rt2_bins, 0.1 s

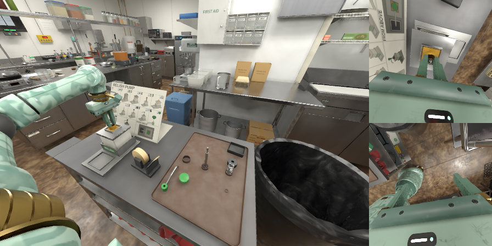R 354 -446 298, 0 0 -100, 0 -100 0, 110. L 392 600 168, 1 0 -100, -99 -12 0, 14. Base. Head 31 34. Camera 160 46 496, 71 43 -56, 52 -85 0

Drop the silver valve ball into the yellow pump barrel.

0 128 128 128 128 128 128 0 128 128 128 128 128 128 187 128 128 128 128 128
